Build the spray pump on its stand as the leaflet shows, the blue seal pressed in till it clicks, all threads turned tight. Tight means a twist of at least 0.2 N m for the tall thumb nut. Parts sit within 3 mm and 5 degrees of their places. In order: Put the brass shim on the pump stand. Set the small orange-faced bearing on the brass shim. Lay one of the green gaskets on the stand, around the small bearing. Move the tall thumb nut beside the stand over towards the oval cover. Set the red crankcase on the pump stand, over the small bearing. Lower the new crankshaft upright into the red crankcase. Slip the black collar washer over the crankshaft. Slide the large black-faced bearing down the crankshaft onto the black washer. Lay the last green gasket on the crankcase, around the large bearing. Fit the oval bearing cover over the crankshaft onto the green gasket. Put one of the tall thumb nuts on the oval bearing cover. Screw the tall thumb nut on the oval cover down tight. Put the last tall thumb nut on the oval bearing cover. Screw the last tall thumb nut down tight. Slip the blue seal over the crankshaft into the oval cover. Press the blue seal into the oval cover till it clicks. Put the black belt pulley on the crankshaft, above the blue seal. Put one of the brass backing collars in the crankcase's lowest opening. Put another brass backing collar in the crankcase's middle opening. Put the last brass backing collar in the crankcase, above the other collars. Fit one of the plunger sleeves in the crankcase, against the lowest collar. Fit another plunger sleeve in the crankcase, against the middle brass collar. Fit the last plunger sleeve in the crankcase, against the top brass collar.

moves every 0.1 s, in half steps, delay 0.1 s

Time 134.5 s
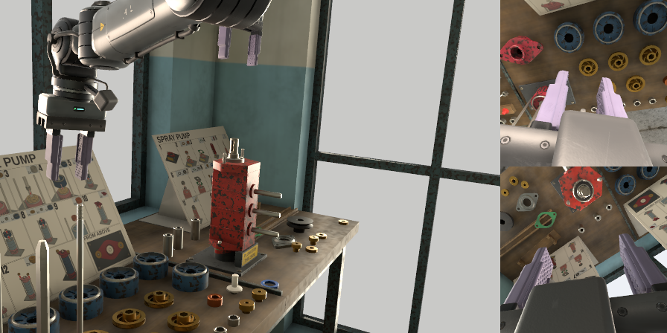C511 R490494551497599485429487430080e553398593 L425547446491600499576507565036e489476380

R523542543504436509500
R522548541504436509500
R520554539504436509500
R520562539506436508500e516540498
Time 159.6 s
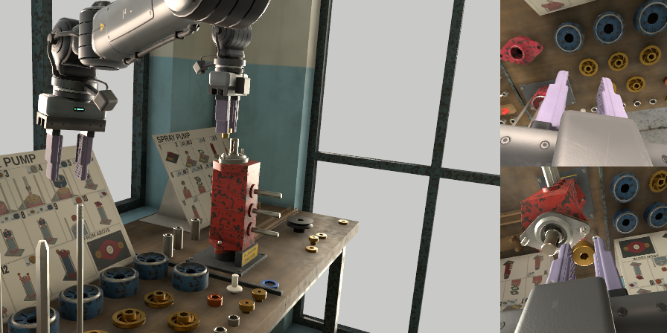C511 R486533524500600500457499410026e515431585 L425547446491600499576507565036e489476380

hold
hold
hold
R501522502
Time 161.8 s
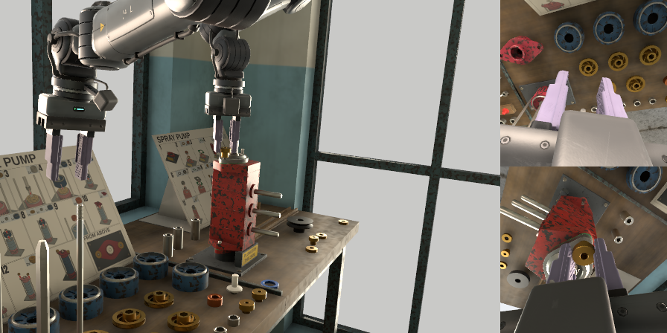C511 R486544525500600500401500483026e522445582 L425547446491600499576507565036e489476380

R500500500500598500500
R500500500500598500500e518518497
R500500500500598500500
R500500500500598500500
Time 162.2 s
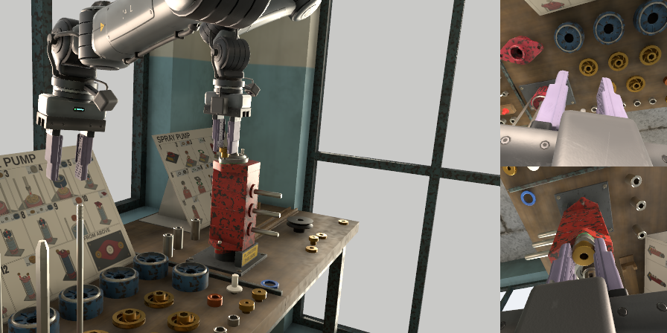C511 R486544525500600500416500554026e526449581 L425547446491600499576507565036e489476380

R502500499500596500500
R502502499500596500500e516514498
R500502500500598500500e506504501
R500502500500598500500e500498503
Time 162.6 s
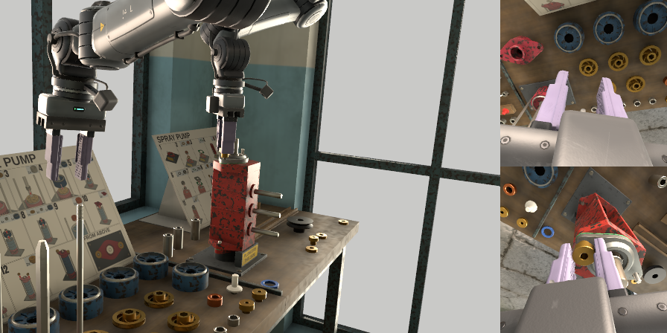C511 R486544525500600500475500597026e530453580 L425547446491600499576507565036e489476380

R502502499500598500500
R502502499500598500500
R502500499500574500500e512510496
R500500500500536500500
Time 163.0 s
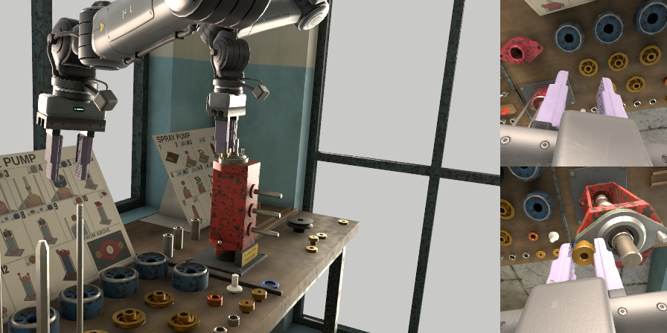C511 R486544525500600500554500584026e531455579 L425547446491600499576507565036e489476380

hold
hold
R502502499500500500510
R500502500500500500508
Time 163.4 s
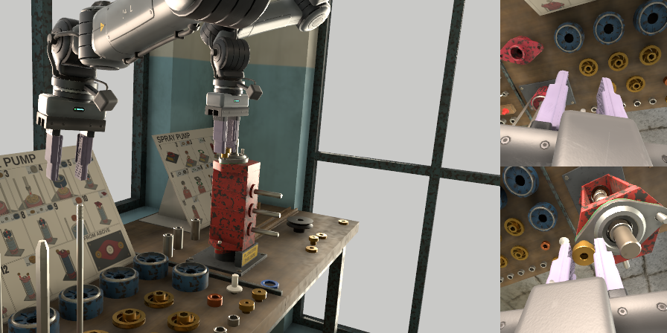C511 R486544525500600500561500579026e531455579 L425547446491600499576507565036e489475380

hold
hold
R500500500500492500500
R500498500500456500500
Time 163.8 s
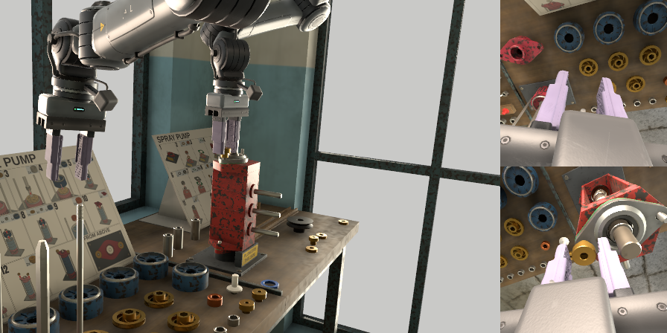C511 R486545525500600500560500580034e531455579 L425547446491600499576507565036e489475380

R500498500500418500500
R500500500500402500500e483480510
R500500500500400500500
R500500500500400500500
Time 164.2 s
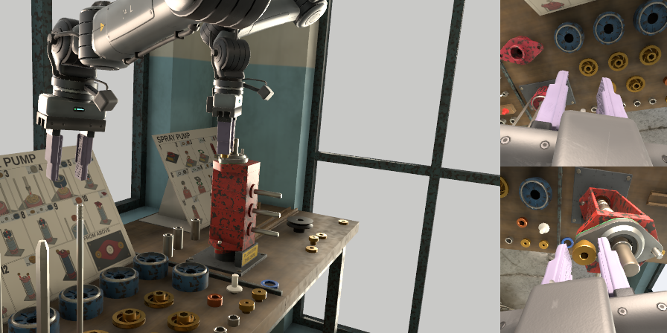C511 R486545525500600500504500600034e529452580 L425547446491600499576507565036e489476380

R500500500500398500500e483480507
R500500500500398500500
R500500500500400500500
R502500499500400500500e477476506
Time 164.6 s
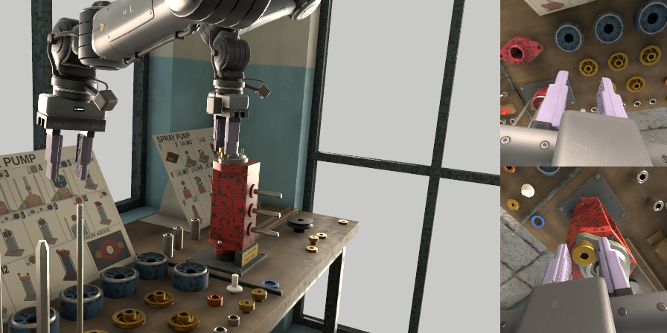C511 R486545525500600500433500575034e525448582 L425547447491600499576507565036e489476380

R500500500500398500500
R498498501500398500500
R500500500500400500500
R500500500500400500500e474474501
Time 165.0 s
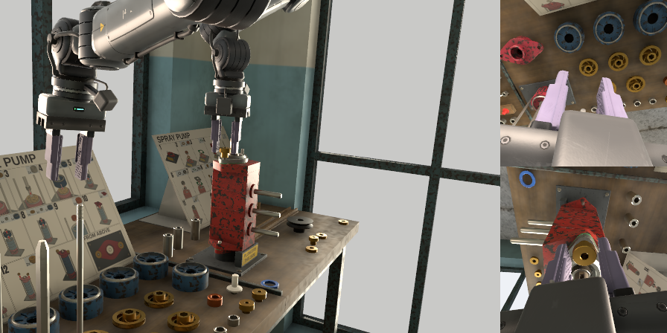C511 R486544525500600500400500507034e521443583 L425547446491600499576507565036e489476380

R500500500500398500500
R500500500500398500500
R502500499500400500500
R500500500500400500500e470472496
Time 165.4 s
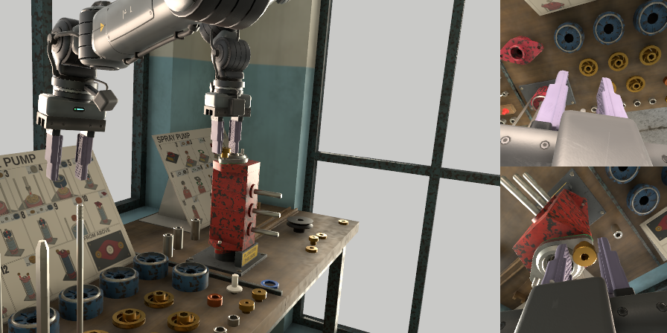C511 R486545524500600500430500428034e514437583 L425547446491600499576507565036e489476380

R498500501500400500500e486488498
R498500501500398500500
R503500500500398500500e506504501
R500498500500400500500
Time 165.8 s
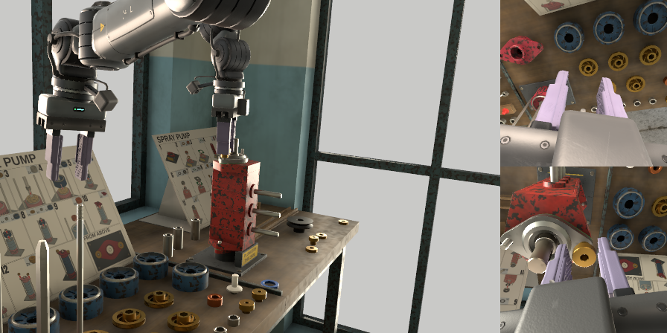C511 R486545525500600500491500400034e511434582 L425547446491600499576507565036e489476380

R502500499500400500500e506504501
R497500500500398500500
R500500500500406500500e506506501
R498500501500442500500
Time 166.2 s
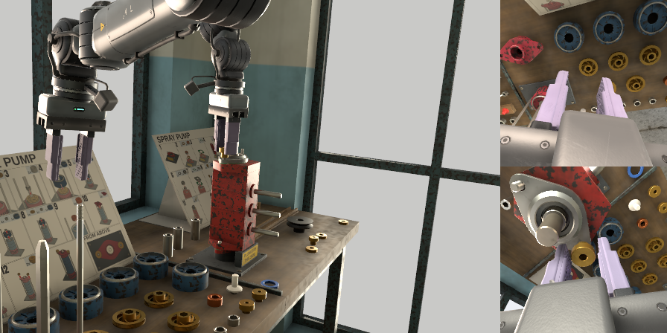C511 R486545525500600500562500422034e511434582 L425547446491600499576507565036e489476380

R503500500500480500500
hold
R500500500500500500466
hold
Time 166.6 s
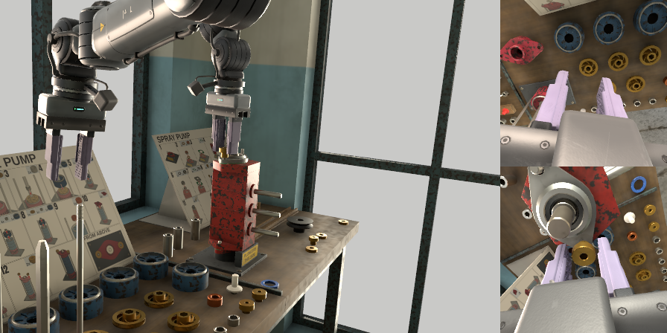C511 R486544525500600500575500434034e512435583 L425547446491600499576507565036e489476380

hold
hold
hold
hold
R500500500500508500500
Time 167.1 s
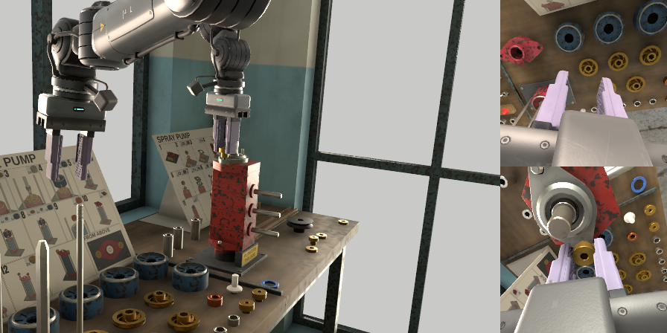C511 R486544525500600500575500434026e512435582 L425547446491600499576507565036e489476380

R500500500500544500500
R500500500500582500500
R500500500500598500500
R500500500500600500500
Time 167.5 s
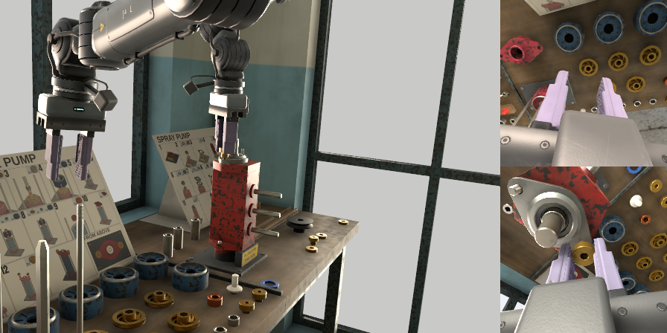C511 R486544525500600500541500409026e515438583 L425547446491600499576507565036e489476380

R500500500500600500500
R500500500500600500500
R500500500500602500500
R500500500500602500500
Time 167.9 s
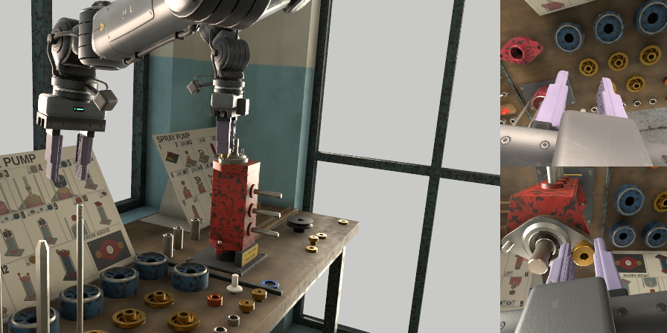C511 R486545525500600500457500410026e522445582 L425547446491600499576507565036e489476380

R500500500500602500500
R500500500500600500500e517518496
R500500500500600500500
R500500500500602500500
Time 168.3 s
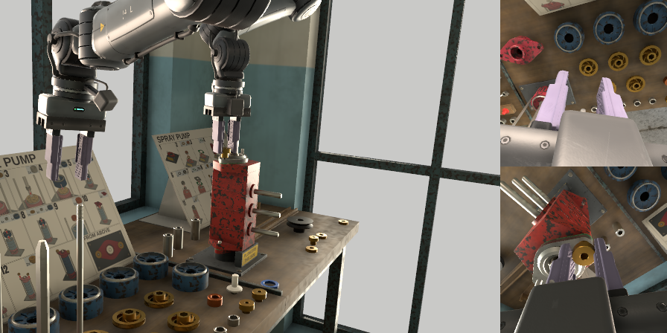C511 R486545525500600500410500456026e526449581 L425547446491600499576507565036e489476380

R500500500500602500500
R500502500500600500500
R500502500500600500500e509510496
R502500499500602500500e497494502
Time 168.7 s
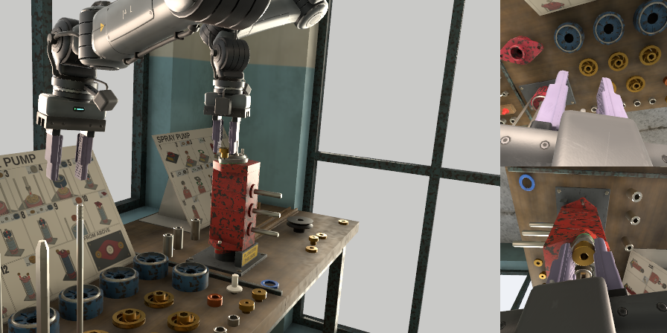C511 R486545525500600500408500540026e530453580 L425547446491600499576507565036e489476380

R502502499500602500500
R500502500500602500500e503502500
R502502499500602500500e500498503
R500502500500600500500
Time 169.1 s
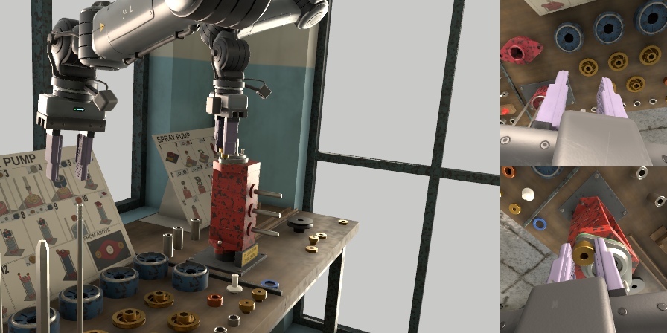C511 R486545525500600500463500593026e530453580 L425547447491600499576507565036e489476380

R502502499500600500500e498498501
R502502499500602500500e498494504
R500502500499602498500
R502502499500594500500
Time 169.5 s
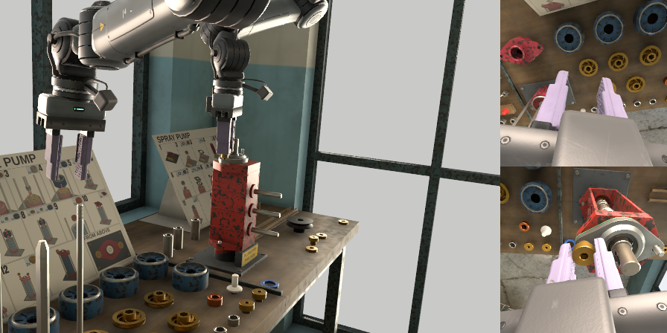C511 R486545525500600500529500596026e530453580 L425547447491600499576507565036e489476380

R502502499500558500500
hold
hold
R502502499500500500500
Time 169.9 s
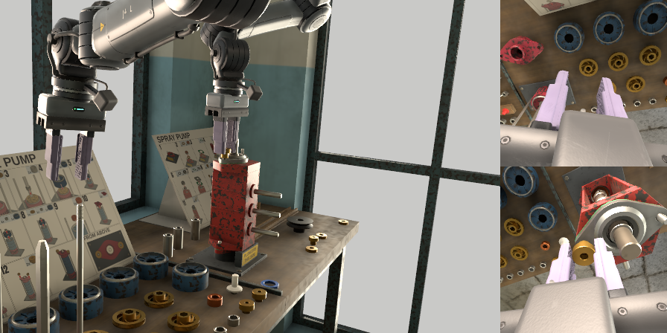C511 R486545525500600500561500579026e532456579 L425547447491600499576507565036e489476380

hold
R502502499500500500510
R500502500500500500508
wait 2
R502502499500498500500
hold
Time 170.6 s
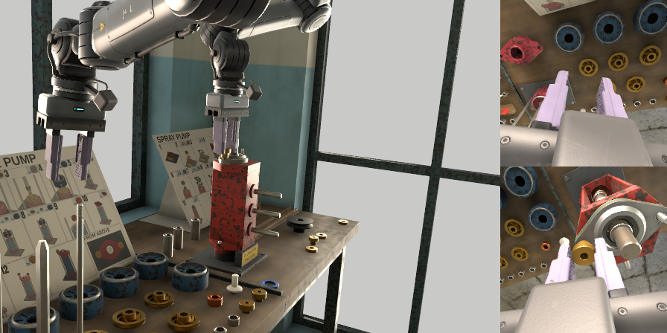C511 R486545525500600500561500579033e532456579 L425547446491600499576507565036e489476380

R500498500500492500500
R498498501500456500500e490488507
R498500501500418500500
R498500501500402500500
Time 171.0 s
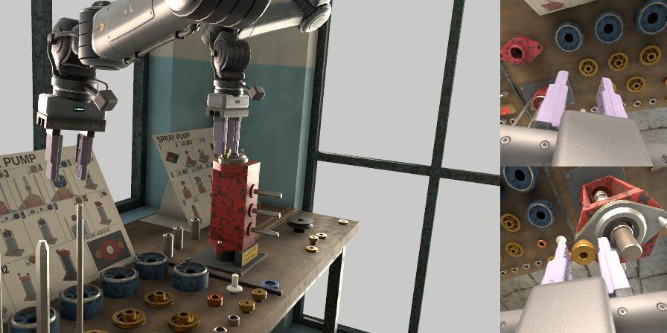C511 R486545524500600500549500587034e531455579 L425547446491600499576507565036e489476380

R502500499500400500500e483478510
R500500500500398500500
R500500500500398500500
R500500500500400500500
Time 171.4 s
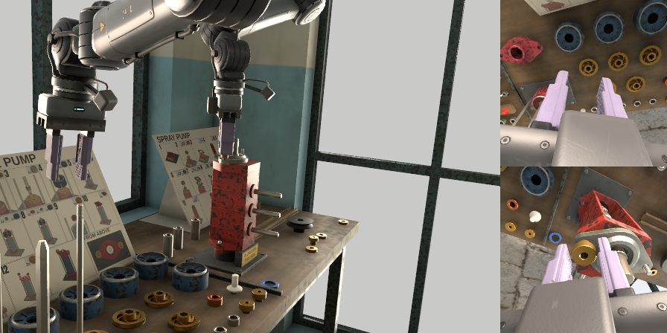C511 R486545525500600500466500594034e527450581 L425547447491600499576507565036e489476380

R500500500500400500500e479478505
R500498500500398500500
R500498500500398500500
R502500499500398500500e475478503
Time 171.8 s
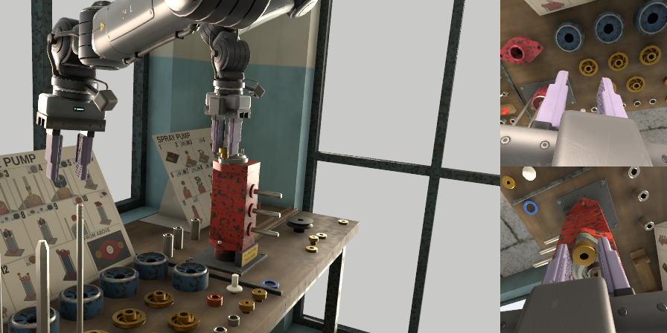C511 R486545525500600500415500552034e524446582 L425547446491600499576507565036e489476380

R499500498500400500500
R498500501500400500500
R500500500500400500500
R501500502500398500500e473472500
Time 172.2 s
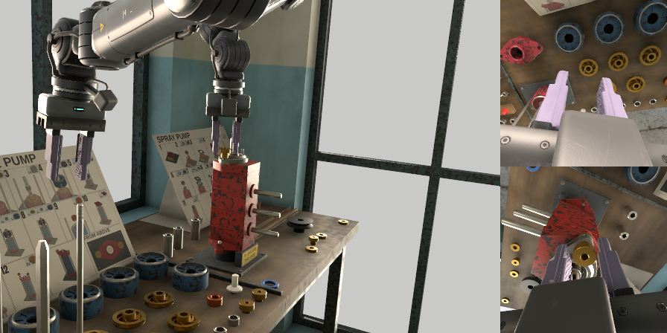C511 R486545524500600500402500478034e518441583 L425547446491600499576507565036e489476380

R500500500500398500500
R500500500500400500500
R500500500500400500500e485488496
R498500501500398500500e493492500
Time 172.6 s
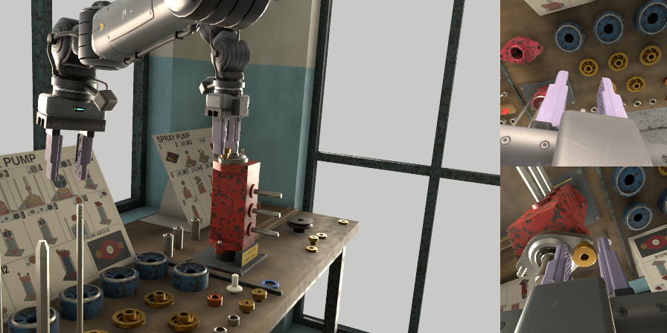C511 R486545525500600500445500416034e513436582 L425547446491600499576507565036e489476380

R500500500500400500500e500500500
R500500500500400500500e500500500
R500500500500398500500e503502500
R500500500500398500500e501498502
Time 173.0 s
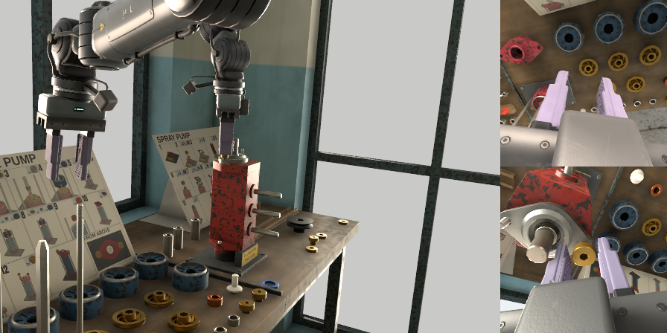C511 R486545525500600500529500404034e512435582 L425547446491600499576507565036e489476380

R500500500500406500500e500500500
R500500500500442500500
hold
hold
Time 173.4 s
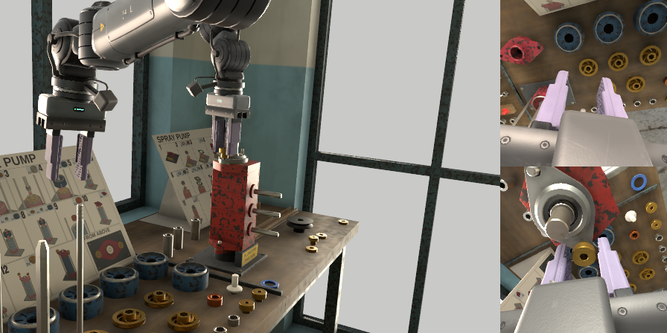C511 R486545525500600500574500433034e512435582 L425547446491600499576507565036e489476380

R500500500500500500466
hold
hold
hold
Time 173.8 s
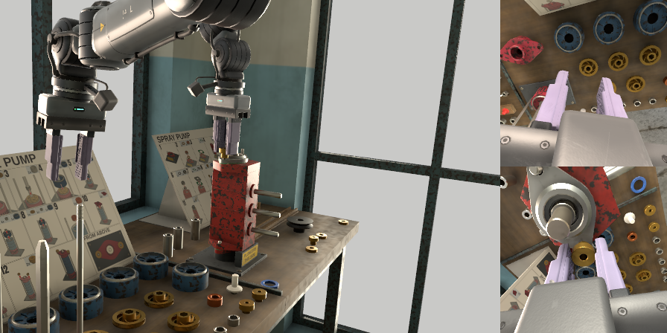C511 R486545525500600500575500434026e512435582 L425547446491600499576507565036e489476380

R500500500500508500500
R500500500500544500500
R500500500500580500500
R500500500500598500500
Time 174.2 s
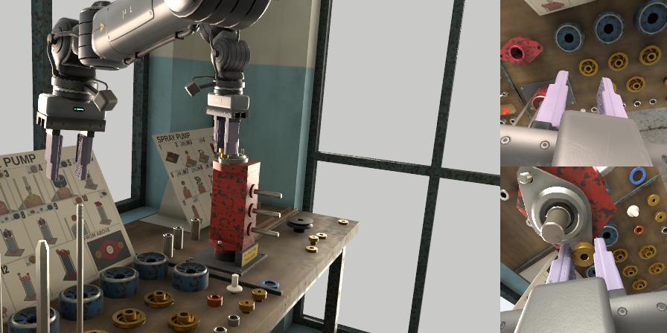C511 R486545525500600500558500418026e513436582 L425547446491600499576507565036e489476380

R500500500500600500500
R500500500500600500500
R500500500500602500500
R500500500500602500500e520520498
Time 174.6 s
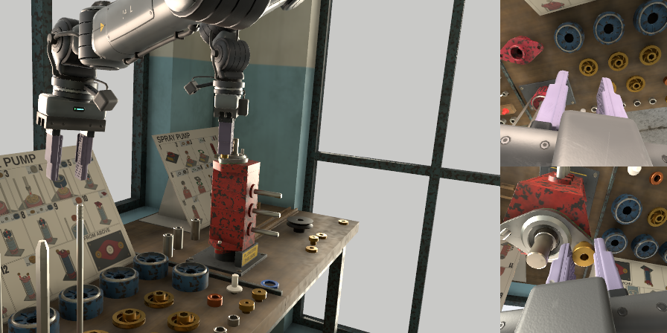C511 R486545525500600500485500401026e519442583 L425547446491600499576507565036e489476380

R500500500500602500500
R500500500500600500500
R500500500500600500500
R500500500500602500500
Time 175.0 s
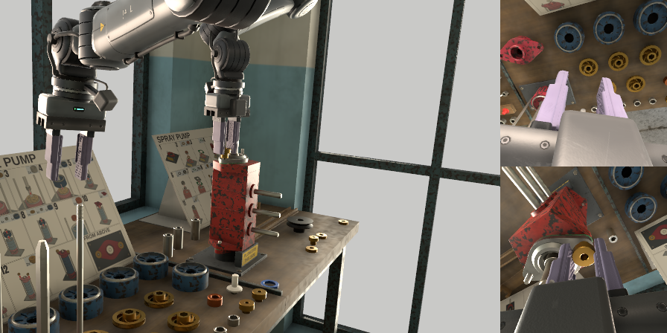C511 R486545525500600500415500448026e525448582 L425547446491600499576507565036e489476380

R500500500500602500500e515516494
R500500500500600500500
R500500500500600500500
R500500500500602500500
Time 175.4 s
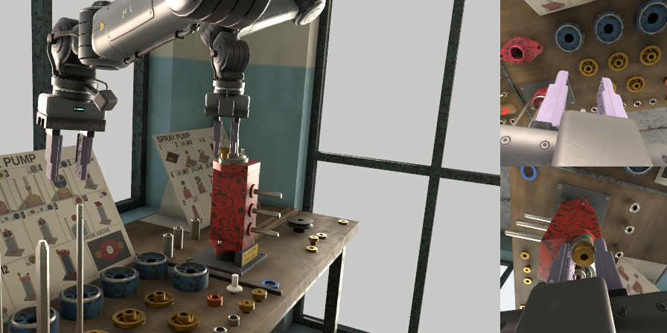C511 R486545524500600500402500522026e529452580 L425547446491600499576507565036e489476380

R501500502500602500500e509512496
R501500502500602500500e497496502
R500500500499600498500
R502500499499600498500e500500500
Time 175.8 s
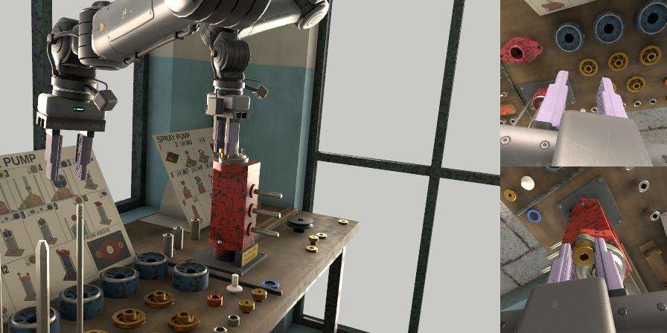C511 R486545525500600500446500584026e531454580 L425547446491600499576507565036e489476380

R502500499500602500500e497496502
R503500500500602500500
R502500499499602498500
R502500499499600498500
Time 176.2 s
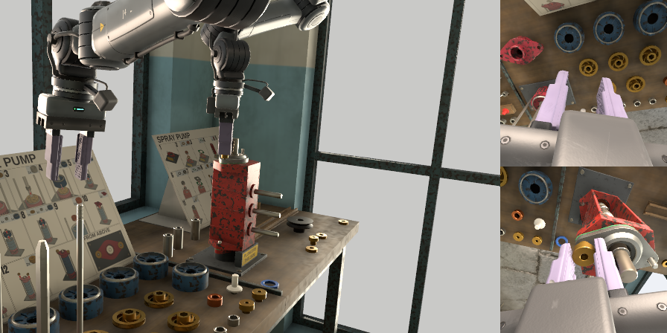C511 R486545525499600500510500599026e531454579 L425547446491600499576507565036e489476380

R500500500500594500500e511512495
R500500500500558500500
R500500500500520500500
hold
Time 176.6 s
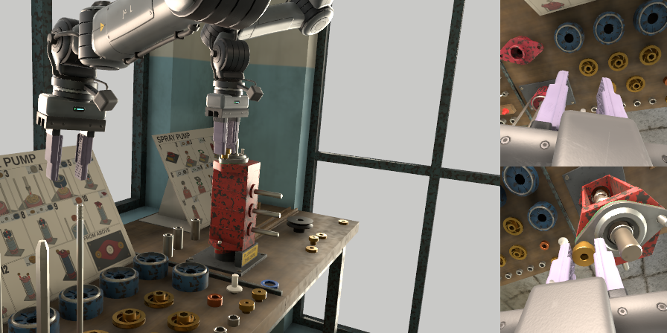C511 R486545525500600500560500580026e533457578 L425547446491600499576507565036e489476380

hold
R502500499500500500510
R502500499500500500508
hold
R500500500
R498500501500492500500
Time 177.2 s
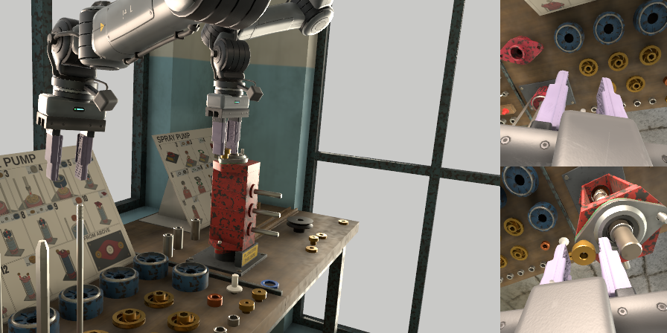C511 R486545524500600500561500579036e534457578 L425547446491600499576507565036e489476380

R498500501500456500500
R500500500500420500500
R500500500500404500500
R500500500500400500500e483480510
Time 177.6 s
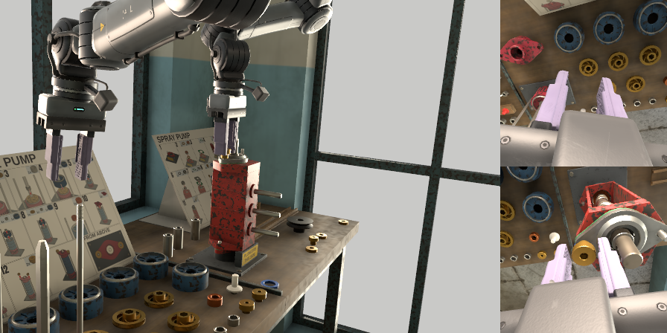C511 R486545525500600500533500595034e533456579 L425547446491600499576507565036e489476380

R500500500500398500500
R500500500500398500500
R500500500500400500500e481478508
R500500500500400500500
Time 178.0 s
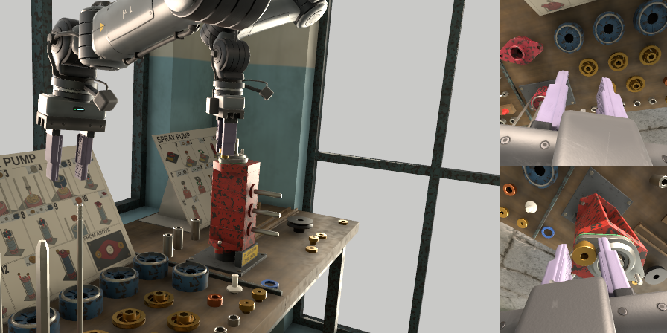C511 R486545524500600500457500590034e529452580 L425547446491600499576507565036e489476380

R500500500500398500500
R500500500500398500500
R501498502500398500500e477476506
R500500500500400500500
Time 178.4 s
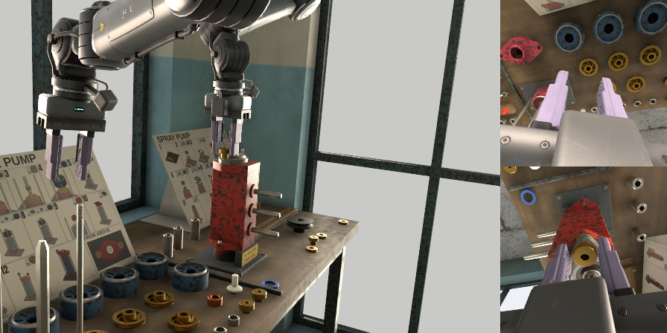C511 R486545525500600500406500535034e525448582 L425547446491600499576507565036e489476380

R500500500500400500500
R500500500500398500500e475474503
R500500500500398500500
R499500498500400500500
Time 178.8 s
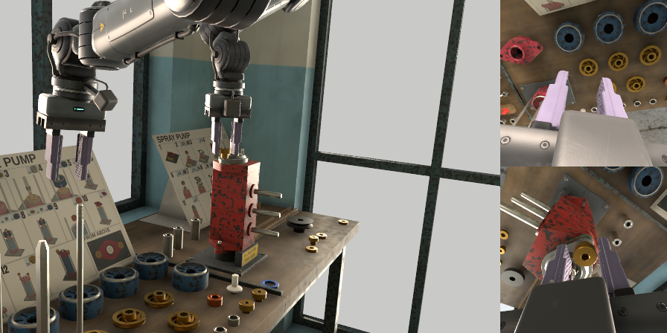C511 R487545525500600500409500460034e519442583 L425547446491600499576507565036e489476380

R500500500500400500500
R500498500500398500500e473472500
R500498500500398500500
R500500500500400500500e491490501
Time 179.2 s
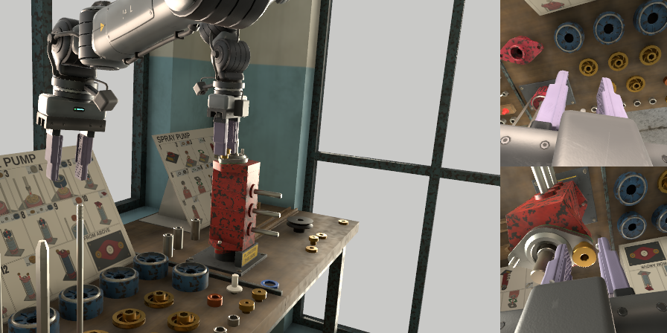C511 R486545524500600500472500404034e512435582 L425547446491600499576507565036e489476380

R501500502500400500500
R500500500500400500500e504502502
R497500500500398500500
R502502499500406500500e508506501
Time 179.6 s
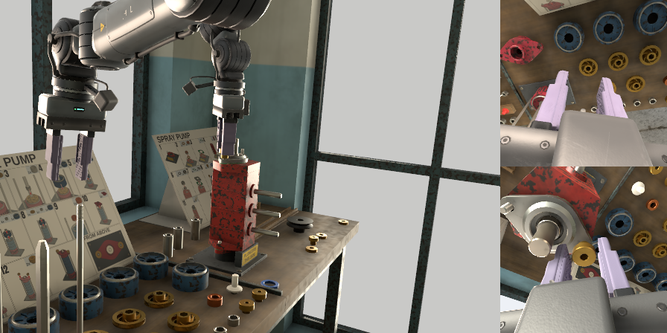C511 R486545525500600500538500407034e512435582 L425547447491600499576507565036e489476380

R498500501500442500500
R501500502500480500500
hold
R500500500500500500466
